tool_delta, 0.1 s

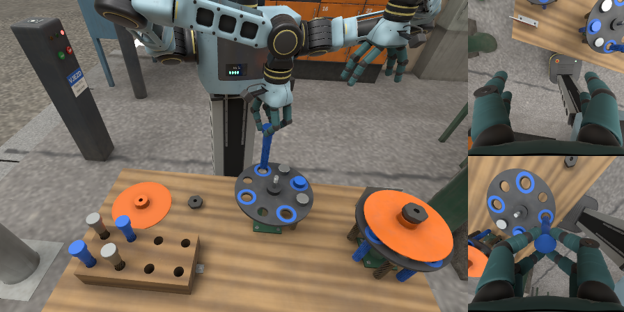R 99 380 504, 0 100 0, -54 0 84, 11, tips 20 -14 129, 19 13 130, -19 7 128, -19 -9 129. L 361 279 597, 0 100 0, -98 0 -19, 112, tips 19 66 131, 19 -66 131, -19 -66 131, -19 66 131. Base. Camera 1441, 1 69 72, 100 -2 0

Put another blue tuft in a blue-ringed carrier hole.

R500501518500500500489t498514494i502481492m502488495r502509496 L500500500500500500500 B500500500
